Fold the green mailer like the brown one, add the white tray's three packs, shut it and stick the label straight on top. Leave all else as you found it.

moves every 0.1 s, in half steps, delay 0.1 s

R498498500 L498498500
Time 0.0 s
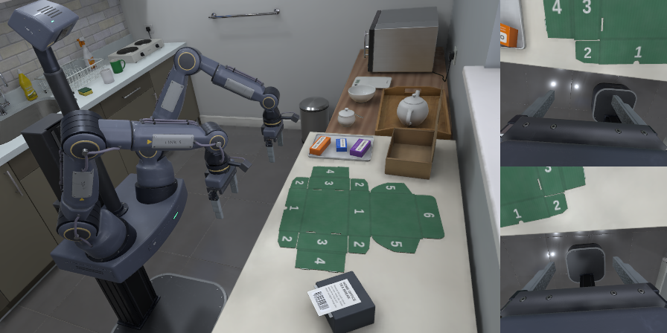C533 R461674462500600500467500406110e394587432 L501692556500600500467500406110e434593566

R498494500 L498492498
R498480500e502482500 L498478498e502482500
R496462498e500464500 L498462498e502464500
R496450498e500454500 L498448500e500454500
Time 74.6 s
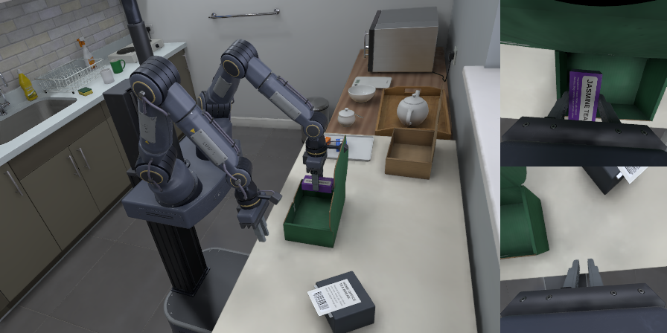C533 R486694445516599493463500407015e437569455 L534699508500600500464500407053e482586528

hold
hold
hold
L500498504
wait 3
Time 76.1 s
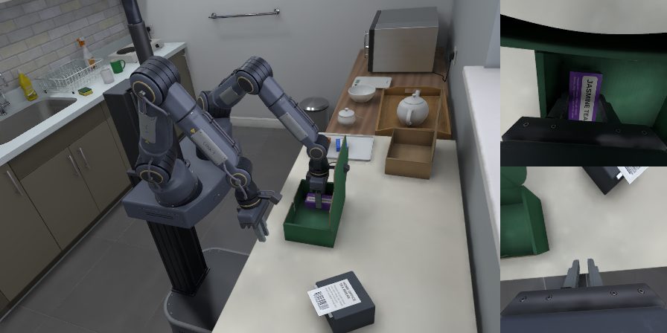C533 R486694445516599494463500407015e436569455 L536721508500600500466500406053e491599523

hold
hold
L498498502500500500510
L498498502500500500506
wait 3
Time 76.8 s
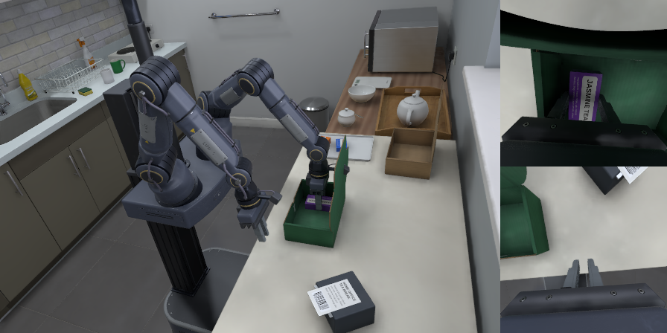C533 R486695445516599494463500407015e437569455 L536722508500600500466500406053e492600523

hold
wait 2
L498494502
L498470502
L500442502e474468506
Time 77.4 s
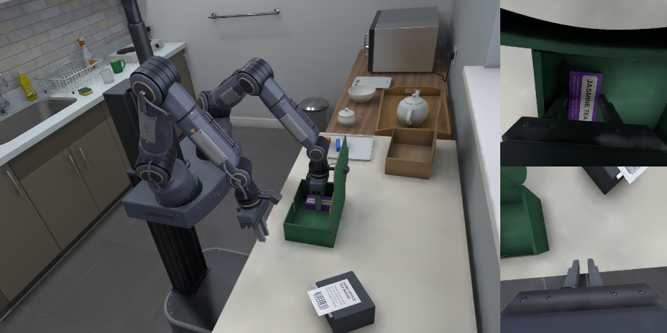C533 R486695445516599494463500407015e437569455 L536721508500600500466500406059e491600523

L500416500
L500404504500498500500
L502420524500490500500
L506446550500482500500
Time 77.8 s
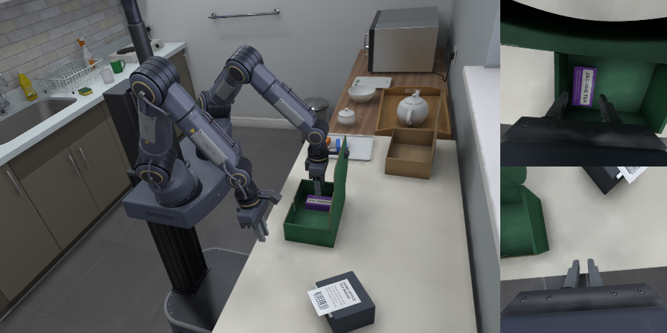C533 R486694445516599494463500407015e436569455 L536703509500600500467500406059e485590526

L510476574500474500500
L512498592500466500500
L514508600500462500500
L514510600500462500500
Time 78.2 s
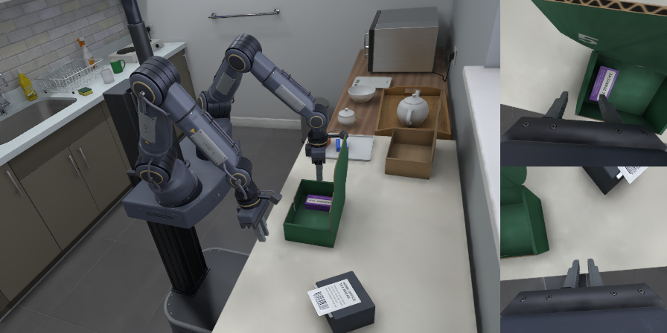C533 R486695445516599494463500407015e436569455 L539699525500600500488500401059e485584534

L514510600500462500500e528500528
L512508600500462500500
L514508600500464500500
L514508598500464500500
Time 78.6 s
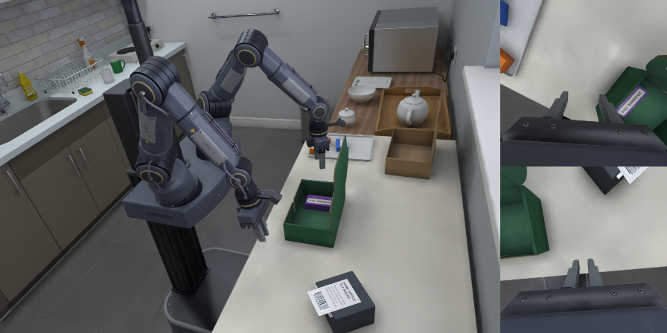C533 R486694445516599494463500407015e436569455 L542701546500600499515499401059e491583541

L514510600502462500500
L514510598502462500500
L512510600500462500500
L512510600500464500500e536516540
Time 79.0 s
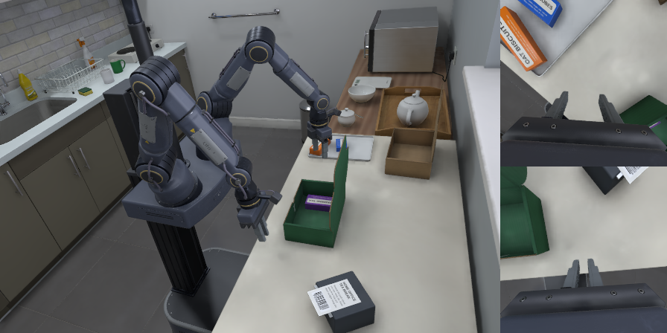C533 R486694445516599494463500407015e436569455 L545704566500600500542500409059e498584549

L514510598500464500500e536520538
L514510596500464500500e536520538
L514510598500462500500
L512512598500462500500
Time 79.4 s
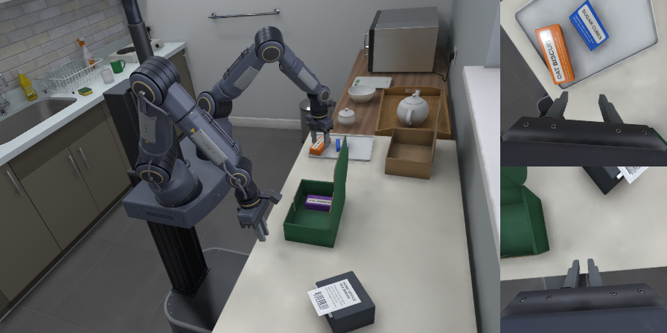C533 R486694445516598493463500407015e436569455 L548706587500600500564500424059e505587558

L514512598502462498500
L512510594502464498500
L506506556500480500500
hold
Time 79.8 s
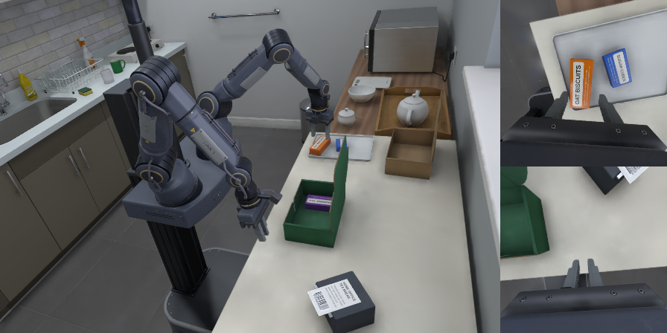C533 R486694445516599493463500407015e436569455 L551709607500600500582500443059e513592568

hold
hold
hold
hold
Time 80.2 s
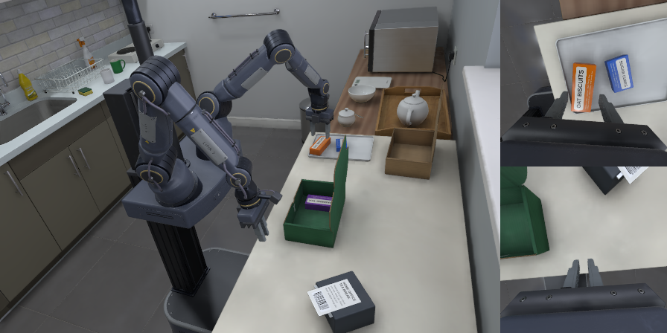C533 R486694445516599493463500407015e436569455 L551709608500600500582500443059e514593570

hold
hold
hold
L498498498
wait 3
L496520502
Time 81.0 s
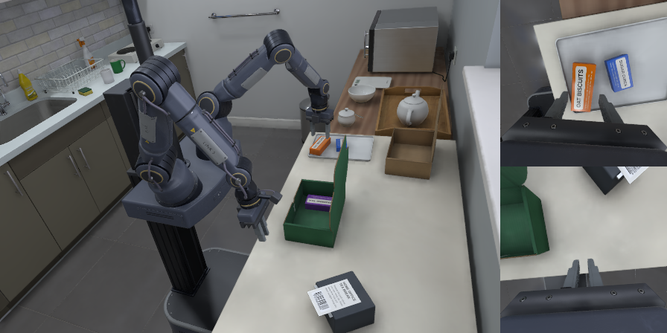C533 R486694445516599493463500407015e436569455 L551709607500600500582500443059e513593570

L496538502
L498544502
L498538502
L498534502
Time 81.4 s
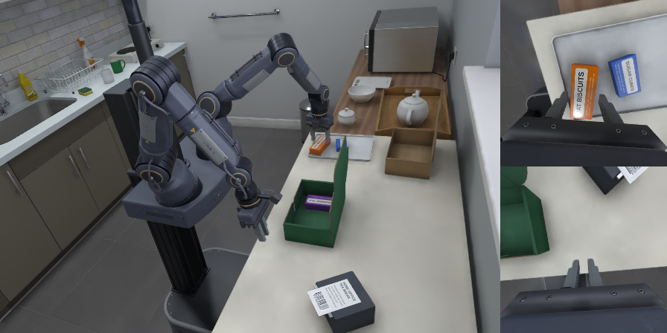C533 R486694445516599493463500407015e436569455 L551716608500600500582500443059e516597571

L498530500
L498516500
L498504500
hold
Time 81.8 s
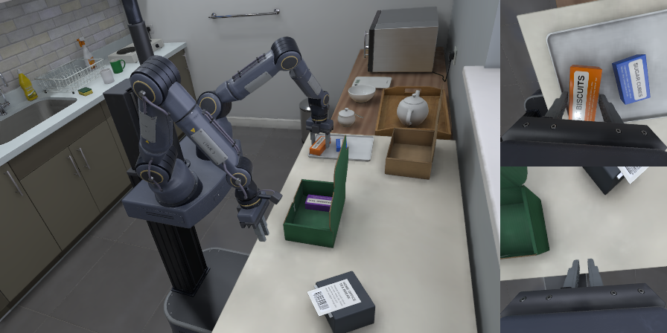C533 R486694445516599493463500407015e436569455 L551722608500600500582500443059e519601573

hold
L498498500500498500497
L498498500500498500496
hold
hold
